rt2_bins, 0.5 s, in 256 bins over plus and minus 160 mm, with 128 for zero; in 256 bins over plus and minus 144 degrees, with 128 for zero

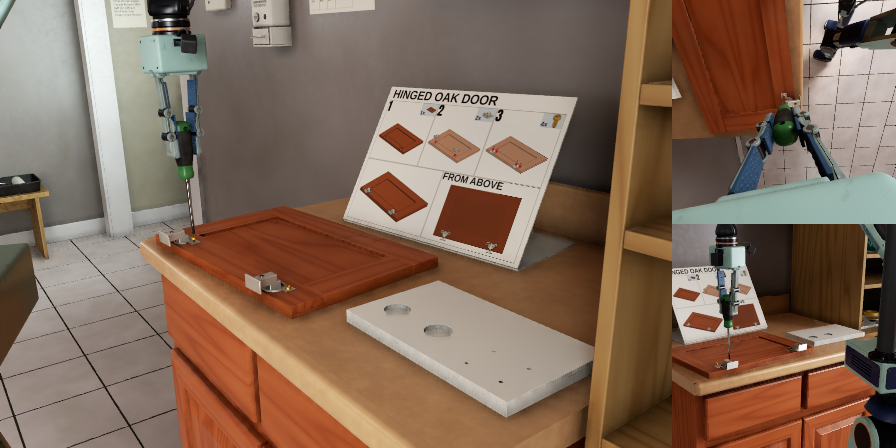R 294 466 201, 1 -2 -100, -83 -56 1, 31. Base. Camera 319 -657 378, 20 93 -29, 98 -22 -3

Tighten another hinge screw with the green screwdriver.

0 128 128 128 128 129 183 213 128 128 128
